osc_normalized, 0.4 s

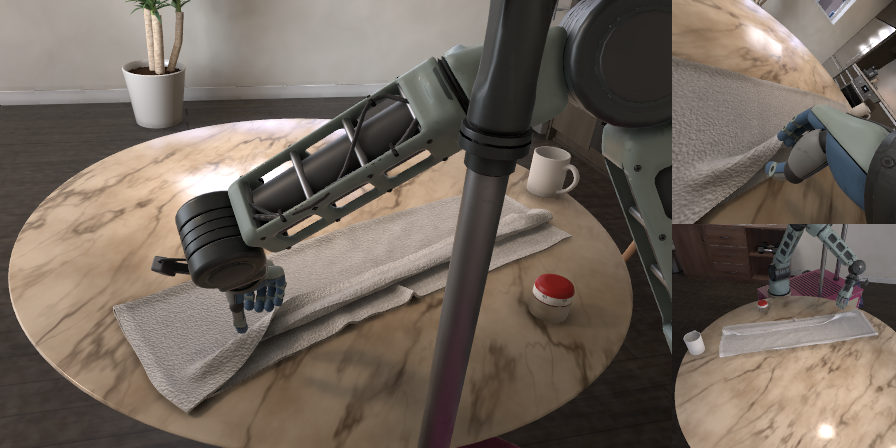R 187 531 821, 2 0 -100, 94 35 2, 32, tips 13 17 104, 17 62 105, 3 62 105, -11 63 103, -23 64 92. Camera -310 122 1337, 75 43 -50, 52 -85 5

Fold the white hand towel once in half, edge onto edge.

[0.560, -0.137, 0.032, -0.023, 0.023, 0.382, 0.18, 0.000, 0.000, 0.000, 0.000, 0.000, 0.000, 0.000, 0.000, 0.000, 0.000, 0.000, 0.000, 0.000, 0.000, 0.000]
